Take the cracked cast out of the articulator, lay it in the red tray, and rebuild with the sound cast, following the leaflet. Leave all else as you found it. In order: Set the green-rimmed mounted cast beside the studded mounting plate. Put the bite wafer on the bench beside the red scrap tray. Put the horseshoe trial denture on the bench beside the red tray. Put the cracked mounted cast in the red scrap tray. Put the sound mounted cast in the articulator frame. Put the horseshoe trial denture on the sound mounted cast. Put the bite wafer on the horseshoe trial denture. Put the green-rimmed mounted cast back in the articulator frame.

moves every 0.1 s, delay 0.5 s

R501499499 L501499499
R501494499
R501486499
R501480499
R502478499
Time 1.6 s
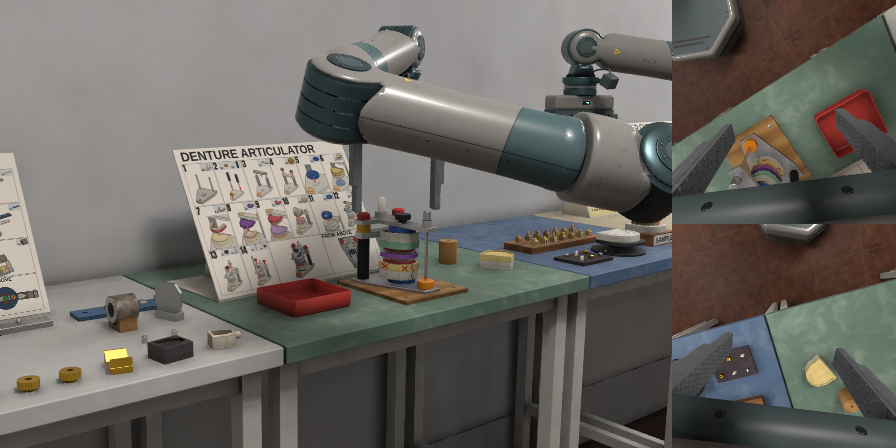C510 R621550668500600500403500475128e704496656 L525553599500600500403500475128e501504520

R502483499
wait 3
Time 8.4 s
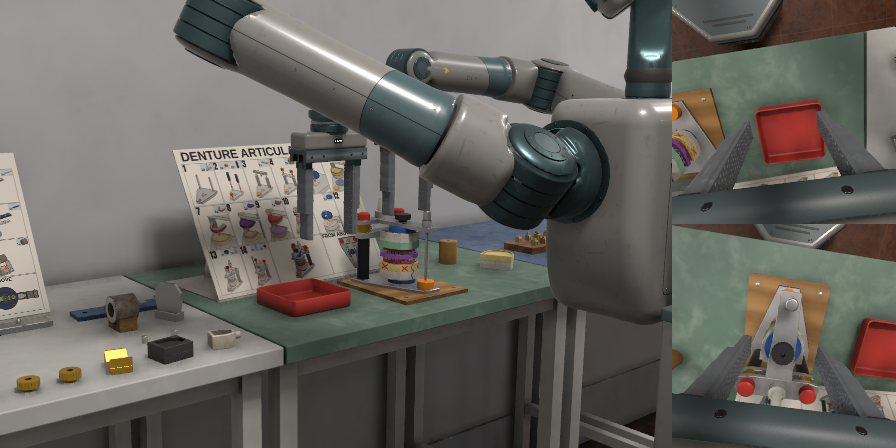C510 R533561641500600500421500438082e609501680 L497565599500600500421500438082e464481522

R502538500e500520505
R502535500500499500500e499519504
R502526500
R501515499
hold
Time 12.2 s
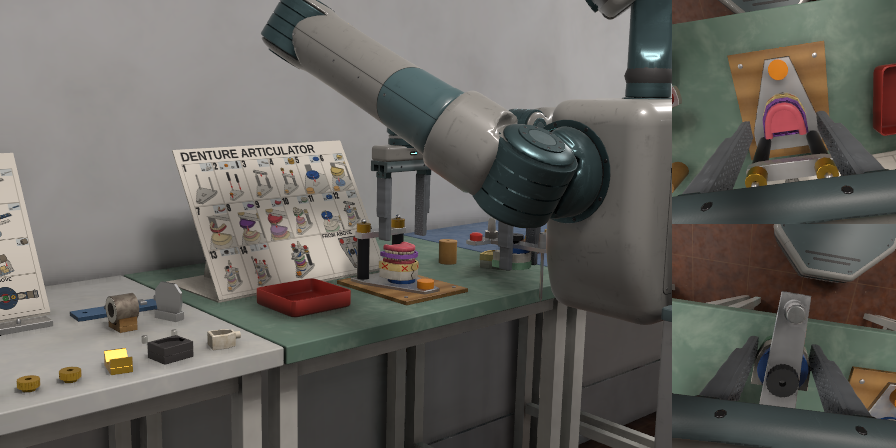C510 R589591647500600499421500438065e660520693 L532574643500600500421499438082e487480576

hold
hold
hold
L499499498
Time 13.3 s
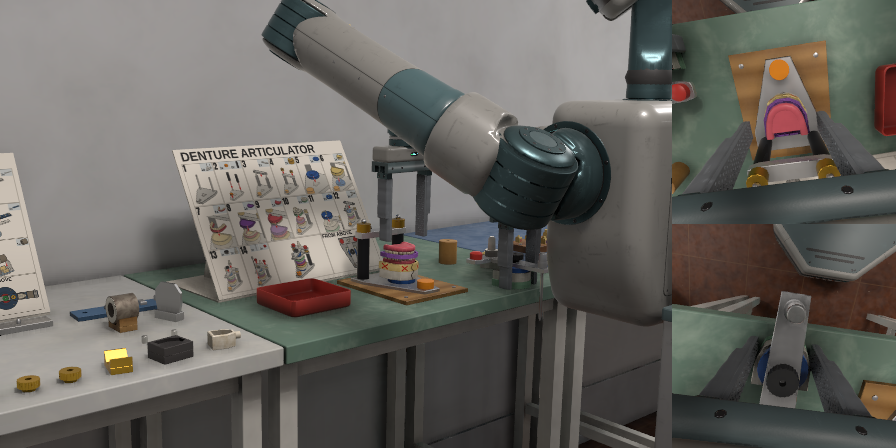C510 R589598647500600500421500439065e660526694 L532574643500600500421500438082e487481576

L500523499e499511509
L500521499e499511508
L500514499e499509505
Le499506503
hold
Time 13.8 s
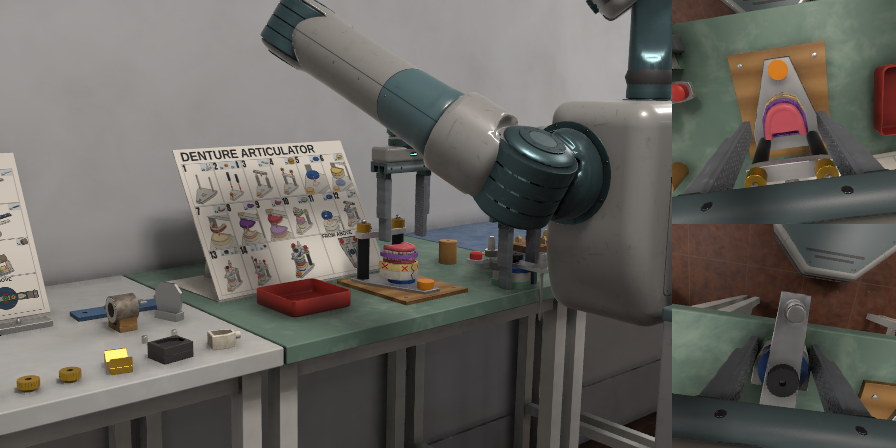C510 R589598647500600500421500439065e660526694 L532574643500600500421500438082e486481575

R500501499500500500517 L500499499500500500460
L500499499500500500460
L500499499500500500460
L500499499500500500490
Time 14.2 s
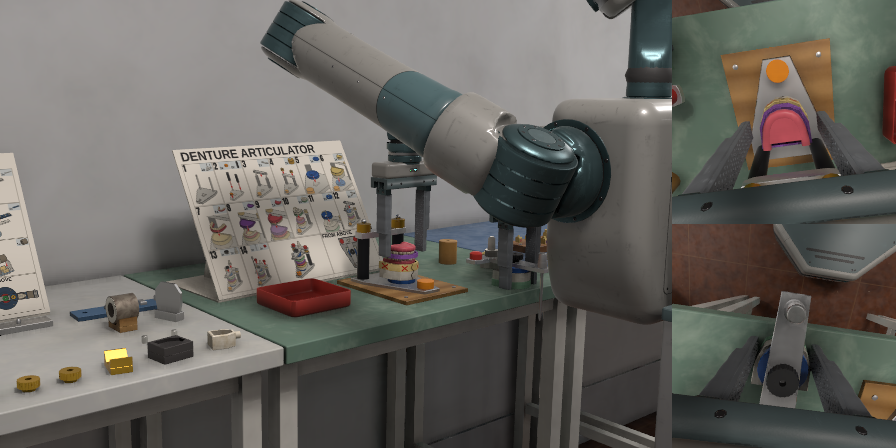C510 R589598647500600500421500439065e660525694 L532582643500600500421500438082e486484578

R500498498 L500498499500500500490
R500491499 L500493499500500500490
R500481499 L500488498
R500468500 L497483491
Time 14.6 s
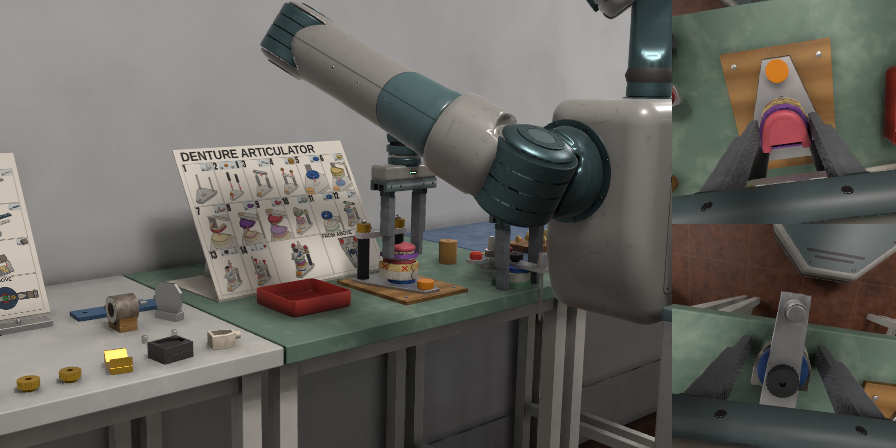C510 R589598647500600500421500439082e660526694 L532582643500600500421500438062e486484578

R500460500500502500500 L494483480
R500456502500509500500 L488486465
R500456504500516500500 L484491452e478490461
R500458509500520500500e507473496 L480497442e474492453
R499460513500522500500 L479502438e473495450
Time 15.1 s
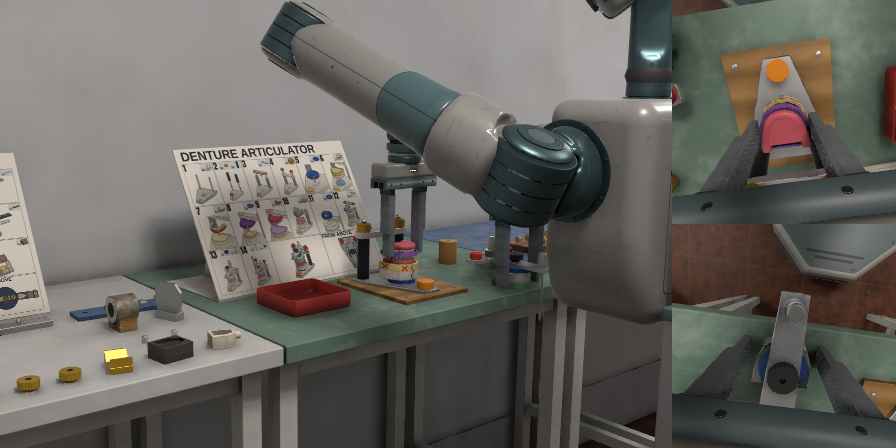C510 R589596647500600500421500439082e660524693 L532581643500600500421500438062e486483578

R500466521500522500500 L480509438e473501452
R500473528500522500500 L481517441e474508456
R500486534500522499500 L484530450e476516467
R499497538500522499500 L487539460e480522480
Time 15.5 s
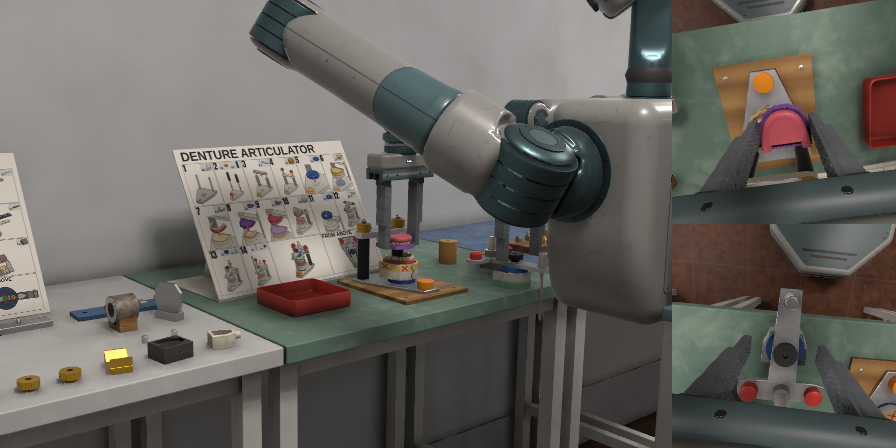C510 R589582648500600500416500445082e661516693 L529576633500600500421500438062e481480569

R500508539501523499500 L492542474e485525494
R500514539501523500500 L495539485e490523503
R500518537501522500500 L499531493e494519508
R500520536501522500500 L500522496e496514507
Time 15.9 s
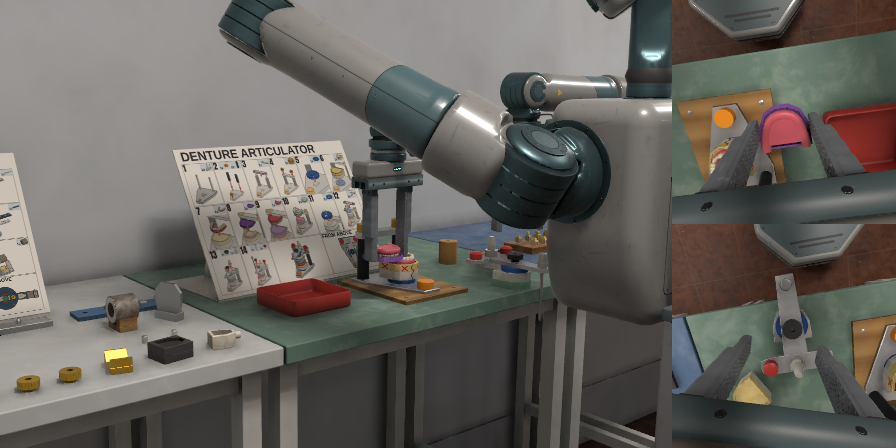C510 R589570655500600499405499469082e666509691 L522579613500600501421500438062e472479552

R500521535501522500500 L501512498e498509505
R500522534501522501500 Le499504502
R500522533501522501500
R500522531501521500500
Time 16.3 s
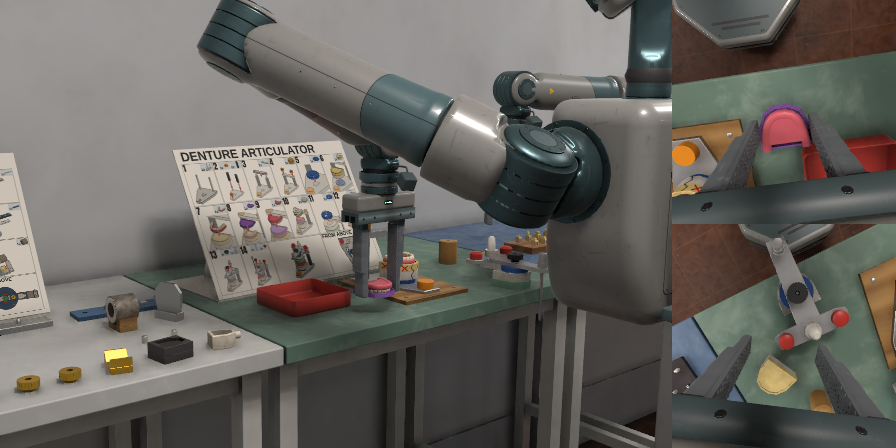C510 R589571668500600499400500495082e670510691 L518592602500600500421500438062e467486547

R500520525501516500500
R500517517501510500500
R500510508
hold
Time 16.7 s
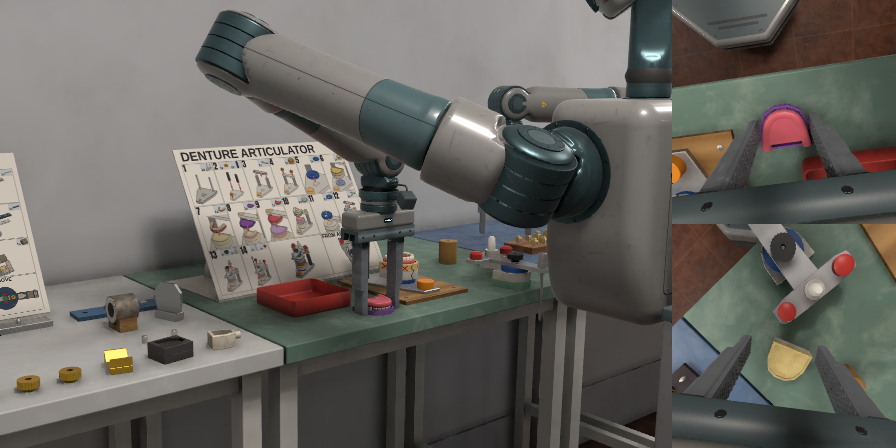C510 R589578679501600499402501518082e673515691 L518598602500600500421500438062e466490549

R500500500
hold
L500500499
hold
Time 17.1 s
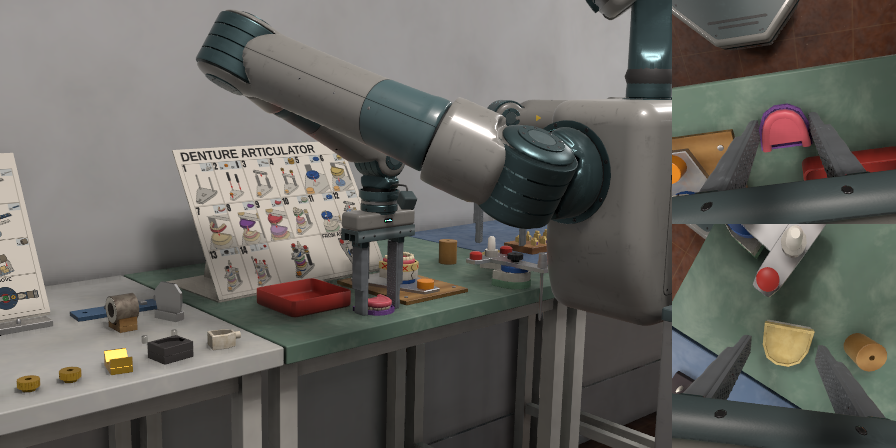C510 R588586690500600499409500541082e673519691 L518598602500600500421500438062e466490549

hold
hold
R499499498
R498498498
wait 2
R500499499
hold
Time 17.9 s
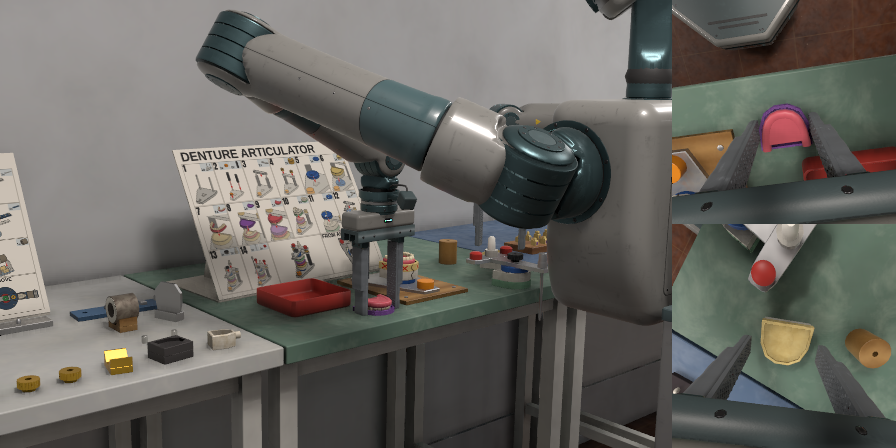C510 R589588691500600500409500542082e674519692 L518598602500600500421500438062e466490549

hold
L500500499500500500520
hold
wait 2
L500495499
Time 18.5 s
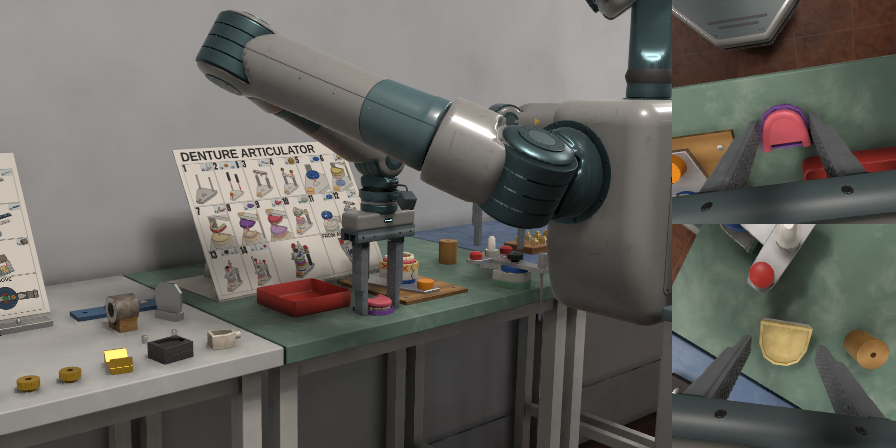C510 R588587691500600500409500542082e673519692 L518598602500600500421500438062e466490549

L500487499
L501474502
L503461506
L506456517e512476502
L511459532e517478517
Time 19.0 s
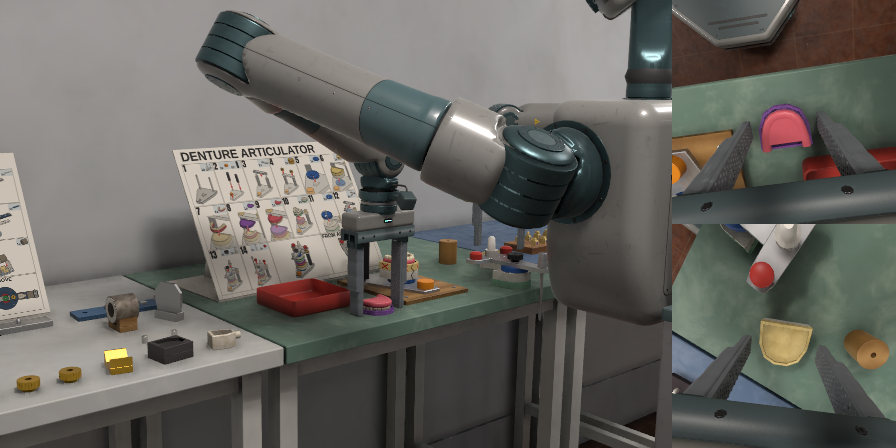C510 R588587691500600500409500542082e673519692 L518598602500600500421500438082e466490549

L516468547e522484534
L519478556e525492545
L521485560e527498550
L520489559e527502549
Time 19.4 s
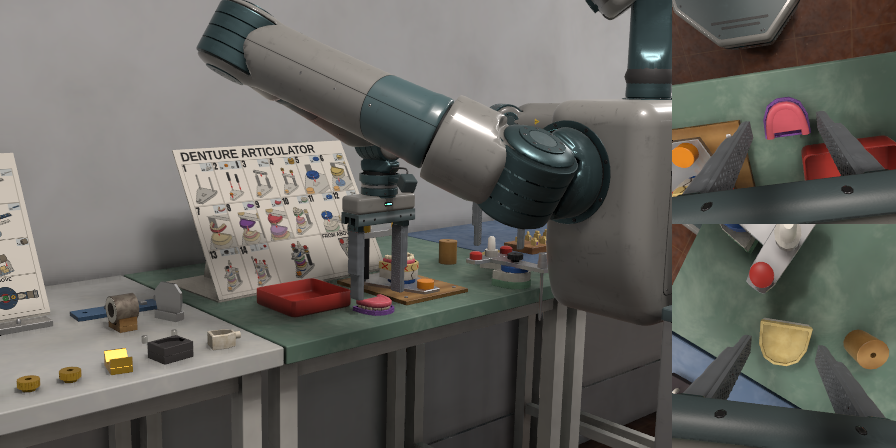C510 R588587690500600500409500542082e673519692 L518589603500600500421500438082e467486547

L519491555e526505545
L517495548e523507539
L513499537e518508530
L509504526
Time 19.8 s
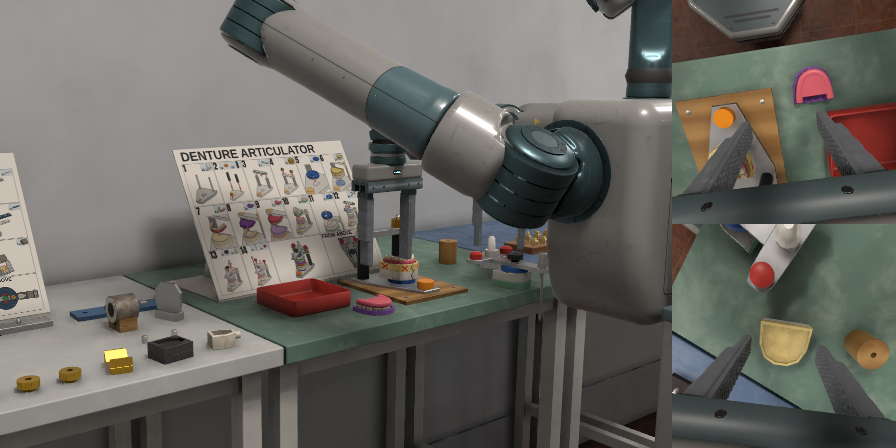C510 R588587691500600500409500542082e673519692 L522579616500600499421500438082e474479555

L505506515
hold
hold
L500500499
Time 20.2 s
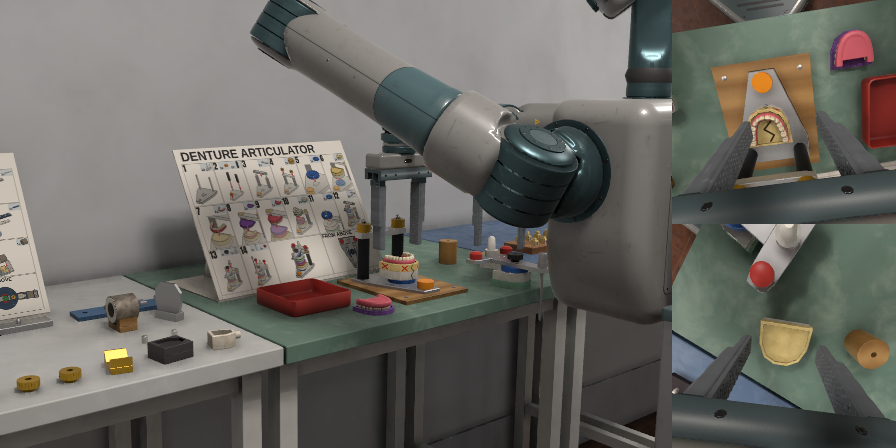C510 R588587691500600500409500542082e673519692 L530576638500600499421499438082e483480571

hold
hold
L499507499
L500514499
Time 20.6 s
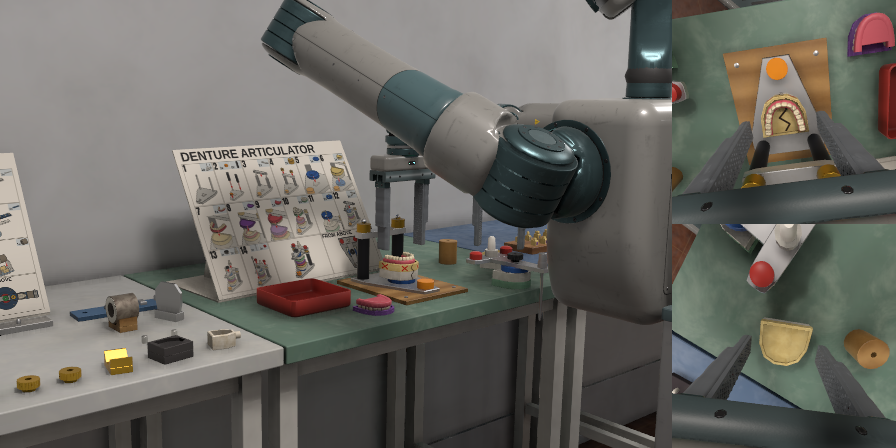C510 R588587691500600500409500542082e673519692 L532578643500600499421499438082e486482577

L500518499500501500500
L500517498
L500511498
L500505498
hold
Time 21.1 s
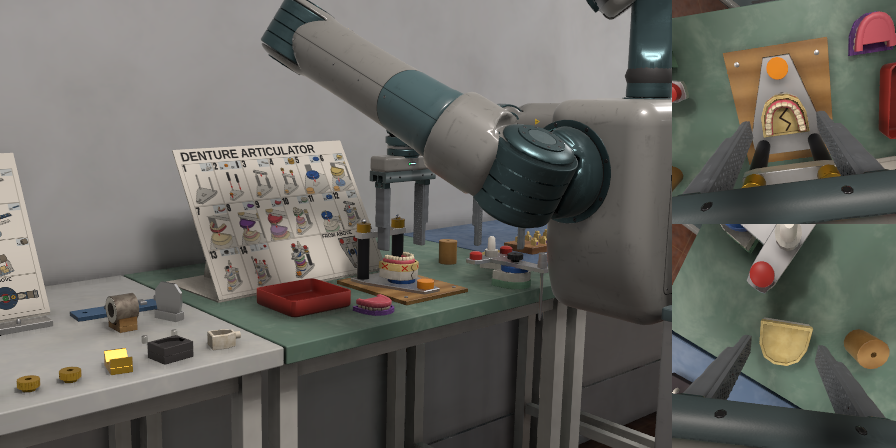C510 R588587691500600500409500542082e673519692 L532579643500600500421500438082e486483577

L500499499501500500460
L500499499501500500460
L500499499500500500460
L500499499500500500490
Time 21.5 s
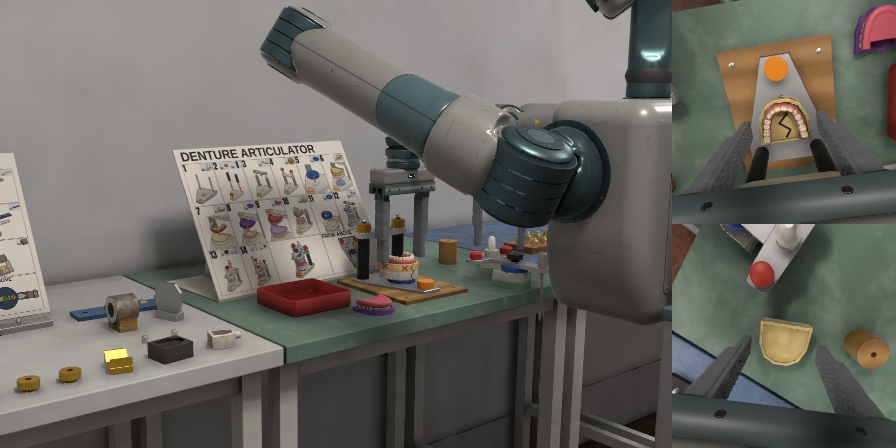C510 R588588691500600500409500542082e673519692 L531585643500600499421499439082e486486579

L500498499500500500490
L500494499500500500490
L499488497
L494484490e496491489
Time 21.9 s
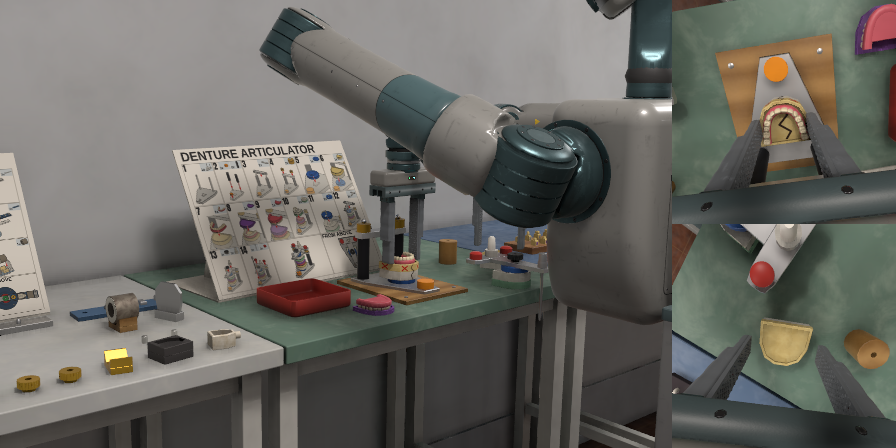C510 R588587691500600500409500542082e673519692 L532585643500600500421500439055e485486579

L488484480e489489480
L479488465e480490467
L472493452e472493456
L467497443e468497448
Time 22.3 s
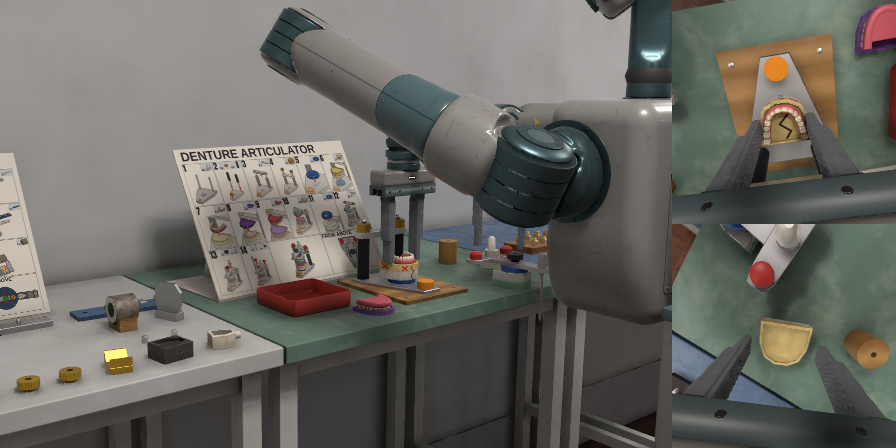C510 R588587691500600500409500542082e673519692 L532585643500600500421500439055e486486579

L465499439e467500443
L464502438e469503440
L464504438e471506438
L465507439e473510437
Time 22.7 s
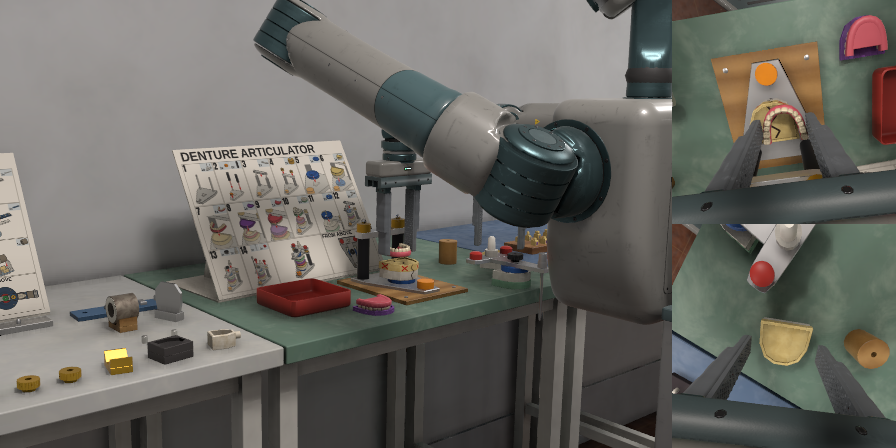C510 R588587691500600500409500542082e673519692 L528580638500600500421500439055e483482572

L465511440e475514437
L467518443499499500500e477522441
L470525448e476536445
L477531460e480539459
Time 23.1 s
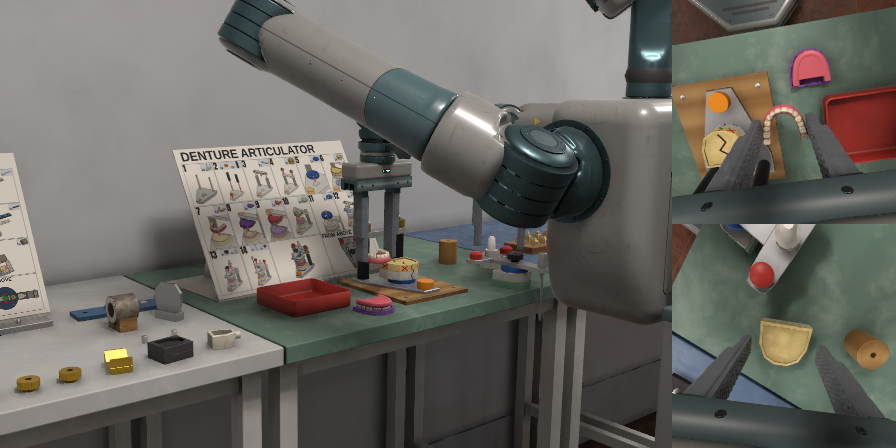C510 R588587691500600500409500542082e673519692 L517579619500600501421500439055e471481553

L484534472e485535475
L492530485
L497523493e494520500
L500514497e496515502
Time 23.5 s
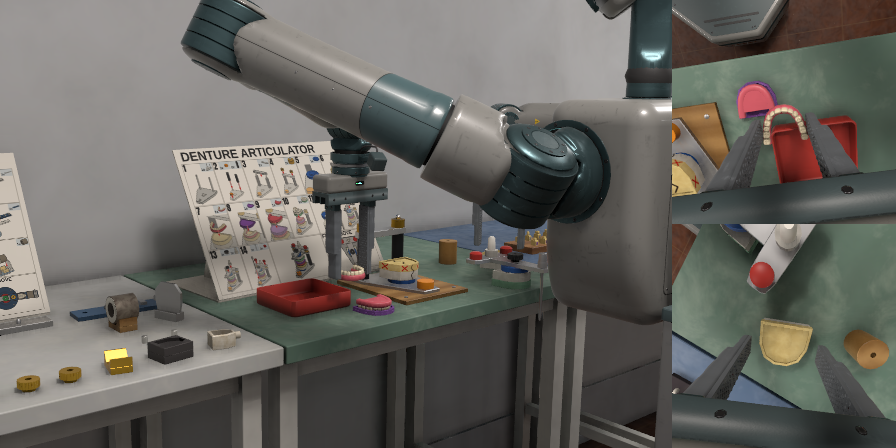C510 R588587690500600500409500542082e673519692 L504583598500600500421500439055e462485530

hold
hold
hold
L501500499500500500527
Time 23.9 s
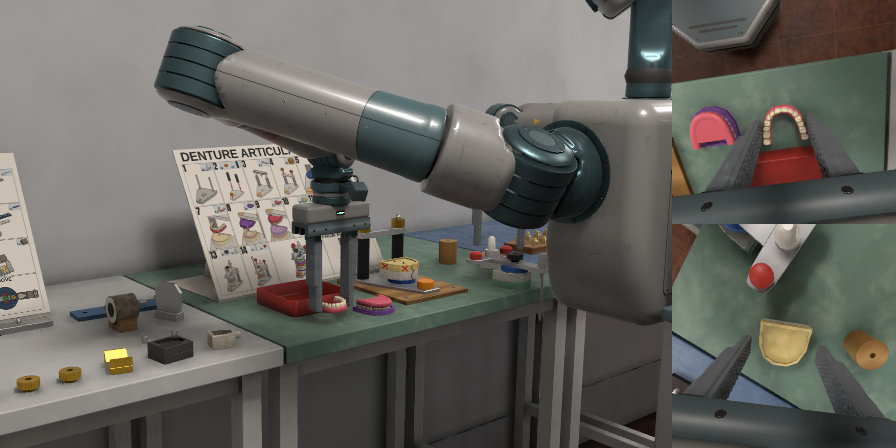C510 R588587690500600500409500542082e673519692 L498594587500600500421500438055e457497519

hold
hold
hold
L500498500
